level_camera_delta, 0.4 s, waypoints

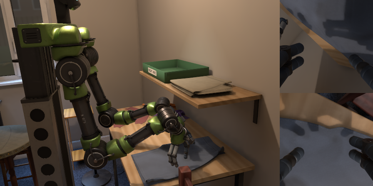R 151 603 968, 3 100 -7, -70 -3 -71, 70, tips 0 -44 145, 12 43 146, -12 43 146. L 226 583 1106, 43 65 -62, 47 43 77, 70, tips 0 44 146, 12 -42 146, -12 -43 147. Base. Camera 670, -2 27 96, 100 6 0

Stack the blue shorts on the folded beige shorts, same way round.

R513501515504514501501t500500500i500500500m500500500 L452517538546539502501t500500500i500500500m500500500 B500500500
